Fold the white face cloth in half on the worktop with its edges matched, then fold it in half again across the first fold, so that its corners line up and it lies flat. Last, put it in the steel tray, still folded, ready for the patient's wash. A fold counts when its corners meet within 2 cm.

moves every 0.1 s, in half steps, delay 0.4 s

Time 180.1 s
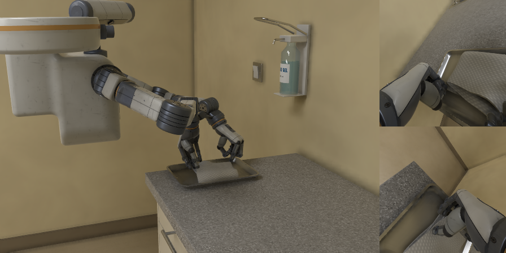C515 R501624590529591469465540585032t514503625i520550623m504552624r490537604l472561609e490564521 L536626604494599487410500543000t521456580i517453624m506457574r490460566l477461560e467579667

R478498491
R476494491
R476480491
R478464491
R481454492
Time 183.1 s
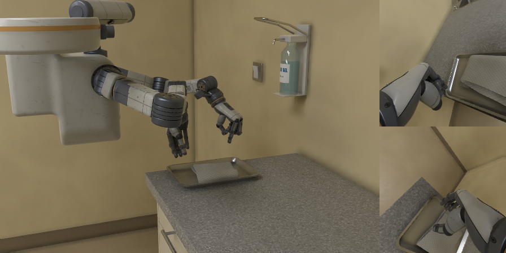C515 R491608585527592470467538586071t515502625i521588627m504589626r488585622l471591608e485556514 L534605616499600497414501551000t521456580i517453624m506457574r490460566l477461560e467569678

R514464467507506506500 L462474556517524484500
R514470467508510507500 L467482547516524482500
R515474465508514509500 L471486541514526481500
R520474462508516509500 L471492539512526481500
R520476460510516507500 L471494539512526481500
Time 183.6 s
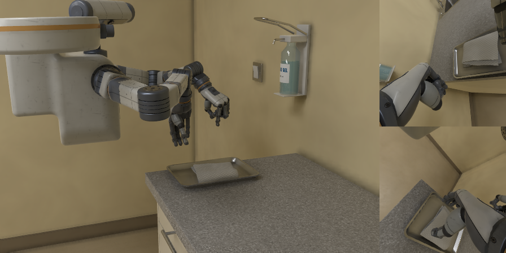C515 R493598579521595475468531590079t515500624i521594626m504594625r488595621l473595607e479551508 L525595631513598512426502568000t521456580i517453624m506457574r490460566l477461560e460564691

R521478456510514507500 L468496543512526481500
R520478456508514509500 L468496545510524480500
R521480458508514509500 L467494547510524480500
R520482462508512507500 L467494547512526481500
R517484465507510506500 L467496547512526481500e428482531
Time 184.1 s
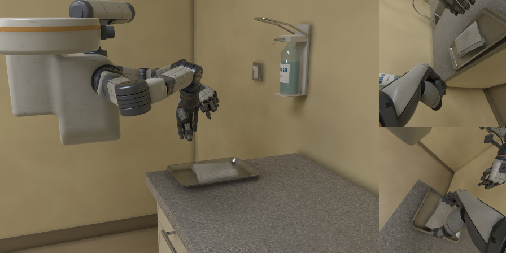C515 R498590568510598483479519596079t515500624i521594626m504594625r488595621l473595607e464545500 L517592644538591519448504585000t521456580i517453624m506457574r490460566l477461560e445563706

R514486469505510506500 L467496547512526481500
R511490476503508503500 L470496543511522483500
R510492482503506503500 L476496537508518486500
L487498523505512491500
hold
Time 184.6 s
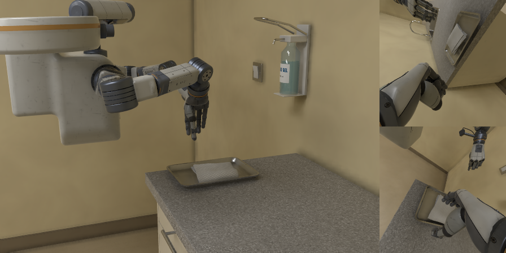C515 R502585559503599490488511599079t515500624i521594626m504594625r488595621l473595607e458543498 L509590656557580517468503595000t521456580i517453624m506457574r490460566l477461560e429561714

R500500500
hold
hold
Lt500499507i499490503m500500504r500500501
Lt498507527i498475505m499495522r500501513l501502505
Lt496530541i499456502m498472543r499493537l501500526
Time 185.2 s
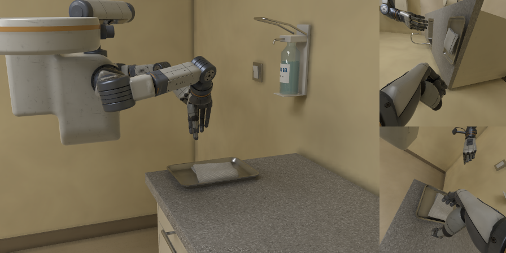C515 R504584555500600491492509599079t515500624i521594626m504594625r488595621l473595607e457543498 L505589662566574514480500598000t521456580i517453624m506457574r490460566l477461560e416558717

Lt495553533i503459499m497448542r498456552l497475546
Lt497546514i505467495m499450524r498439539l493445539
Lt499526500m500466506r499451514l494443515
Lt499509497m501484500r500477500l498462495
Lr500488498l500484493
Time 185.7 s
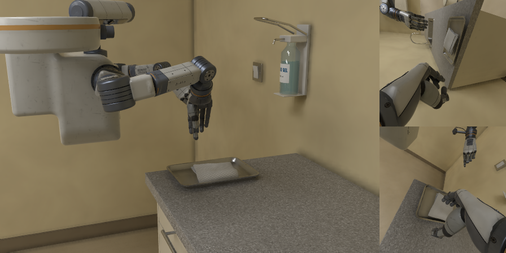C515 R504584555501600491492509599079t515500624i521594626m504594625r488595621l473595607e457543498 L505589662566574514479500598028t518473618i516420629m504441611r489458596l479463579e416558717

Lt500502499m500497500l500491495
Ll500495497
hold
hold
hold
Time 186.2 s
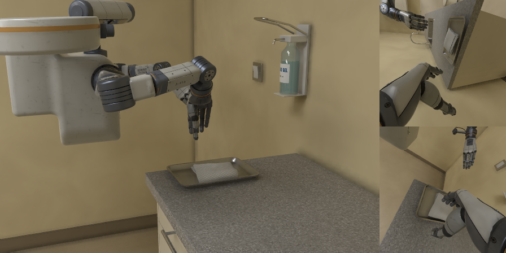C515 R504584555500600491492509599079t515500624i521594626m504594625r488595621l473595607e457543498 L505589662566574514479500598096t515512623i520399626m504394625r488394622l472399604e416558717

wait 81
R501502504
R503516524496498499500
R507530546490494497500
R511542568486490498500
R514548579486490498500 L500500500
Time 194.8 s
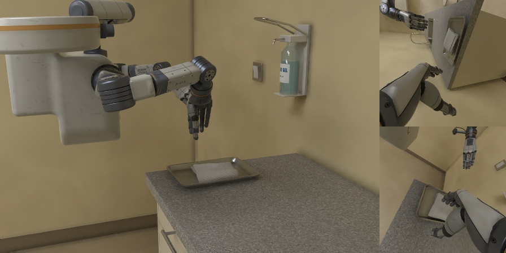C515 R504584556501600491492509599079t515500624i521594626m504594625r488595621l473595607e457543498 L505589662566574514479500598096t515512623i520397625m504393625r488393622l472397603e416558717

R513550583486490498500e589532545
R512552585485488495500e590530560
R513552581485488495500
R511560576487490496500
R509566555492494498500
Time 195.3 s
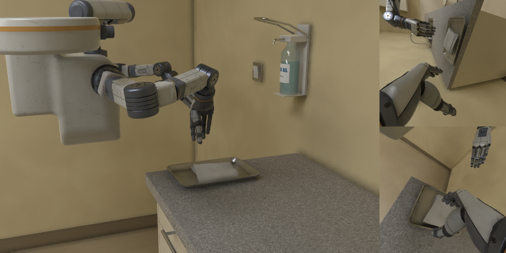C515 R507595573503598479484521597079t515500624i521594626m504594625r488595621l473595607e476550506 L505589662566574514479500598096t515512623i520397625m504393625r488393622l472397603e416558717

R504570535
R501562519
R501546511
R501524504
hold
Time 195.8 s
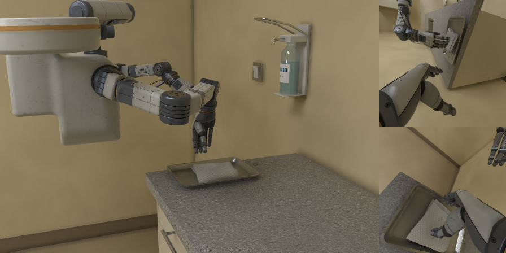C515 R510610590507595470478531592079t515500624i521594626m504594625r488595621l473595607e491557520 L505589662566574514479500598096t515512623i520397625m504393625r488393622l472397603e416558717

hold
hold
hold
hold
hold
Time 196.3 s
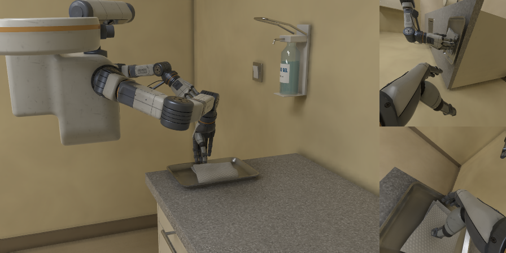C515 R510618592507595470478531593079t515500624i521594626m504594625r488595621l473595607e492561522 L505589662566574514479500598096t515512623i520396625m504393625r488393622l472397603e416558717

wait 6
R500506500
R500510500498500499500
R498512499
R498510499
R501506496
R502502492
R503500489
R502500488
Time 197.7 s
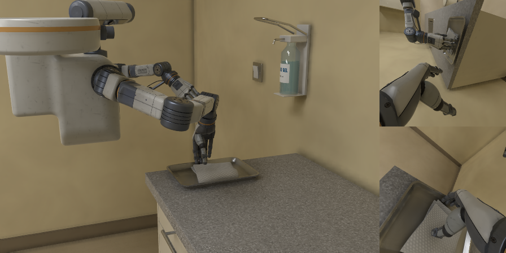C515 R510620591507595469478531592079t515500624i521594626m504594625r488595621l473595607e492562523 L505589662566574514479500598096t515512623i520396625m504393625r488393622l472397603e416558717

R502500488
R501498490
hold
R501500498
hold
